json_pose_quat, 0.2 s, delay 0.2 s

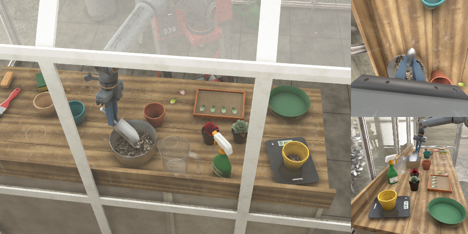R 552 -614 132, 17 -12 -98, -68 71 -20, 17. Camera 1729 -769 1522, -60 22 -77, 38 92 -4
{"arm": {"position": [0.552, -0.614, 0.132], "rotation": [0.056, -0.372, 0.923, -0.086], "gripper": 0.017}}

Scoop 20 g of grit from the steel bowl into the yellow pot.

{"arm": {"position": [0.536, -0.624, 0.130], "rotation": [0.159, -0.240, 0.958, 0.004], "gripper": 0.000}}
